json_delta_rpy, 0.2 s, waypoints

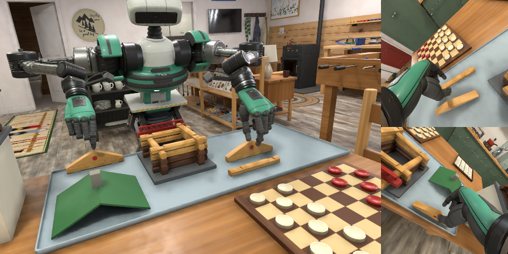R 486 -332 87, 1 0 -100, 100 3 1, 14, tips 15 27 124, 15 67 126, 6 44 74, -10 40 66, -21 39 60. L 702 70 83, 1 0 -100, -100 0 -1, 14, tips 15 -26 124, 15 -68 125, 7 -43 71, -9 -40 63, -22 -40 57. Base. Camera 1216 -326 340, -88 36 -32, 40 91 -6

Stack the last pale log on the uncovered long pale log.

{"right": {"position": {"x": -4.1, "y": -2.6, "z": -5.3}, "rotation": {"roll": 0.0, "pitch": 0.4, "yaw": -1.5}, "thumb": {"thumb_x": 0.1, "thumb_y": -0.2, "thumb_z": 0.0}, "index": {"index_x": -0.2, "index_y": -0.3, "index_z": 0.0}, "middle": {"middle_x": -0.1, "middle_y": 0.5, "middle_z": 0.5}, "ring": {"ring_x": 0.0, "ring_y": 0.1, "ring_z": 0.0}, "little": {"little_x": 0.3, "little_y": -0.1, "little_z": 0.1}}, "left": {"position": {"x": 19.5, "y": -9.2, "z": -28.5}, "rotation": {"roll": 0.1, "pitch": -0.3, "yaw": 0.1}, "thumb": {"thumb_x": 0.2, "thumb_y": -0.2, "thumb_z": 0.1}, "index": {"index_x": 0.0, "index_y": 0.4, "index_z": -0.4}, "middle": {"middle_x": -1.0, "middle_y": 0.0, "middle_z": 1.9}, "ring": {"ring_x": -0.1, "ring_y": -0.6, "ring_z": 1.7}, "little": {"little_x": 0.2, "little_y": 0.0, "little_z": 1.8}}, "base": {"forward": 0.2, "left": -0.2, "turn_left": 0.0}}
